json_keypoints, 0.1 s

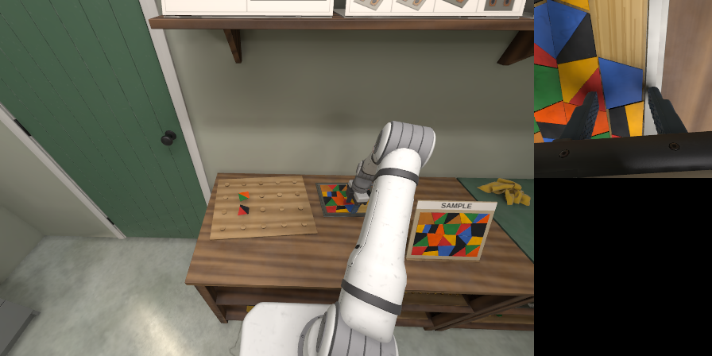R 614 -223 807, 0 0 -100, -99 -10 0, 54. Base. Camera 7 152 1568, 72 2 -70, 3 -100 0
{"arm": {"points": [613.6, -223.2, 927.3, 650.4, -219.3, 807.4, 577.3, -227.0, 807.2]}, "base": [0.0, 0.0, 0.000]}

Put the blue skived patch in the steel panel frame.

{"arm": {"points": [610.4, -174.1, 948.1, 648.7, -164.5, 828.2, 572.6, -183.3, 828.1]}, "base": [0.1, 0.0, 0.000]}
